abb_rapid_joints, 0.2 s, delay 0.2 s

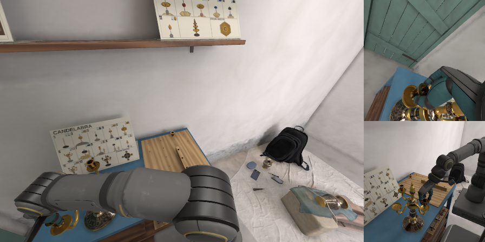R joints -75 8 -12 97 0 38 4, 266 440 257, 0 0 -100, 50 87 0, 13, tips 13 20 105, 13 54 105, 5 37 53. Torso joints 458. Base. Camera 21 129 707, 76 -29 -59, -36 -93 0
MoveAbsJ [-74.9,8.1,-11.9,97.2,-0.4,38.0,3.9], vmax, fine, tool0;
g_MoveTo 12.7;
Set_thumb [12.9,20.4,104.5];
Set_index [12.6,54.1,105.3];
Set_middle [5.5,37.3,52.9];
Set_torso [458.4];
Set_base [0.0,0.0,0.0];

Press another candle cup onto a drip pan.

MoveAbsJ [-74.8,8.4,-11.8,98.6,-0.3,36.2,3.9], vmax, fine, tool0;
g_MoveTo 0.0;
Set_thumb [15.4,47.6,94.7];
Set_index [17.5,28.2,94.1];
Set_middle [5.5,36.8,53.2];
Set_base [0.1,-0.3,0.0];
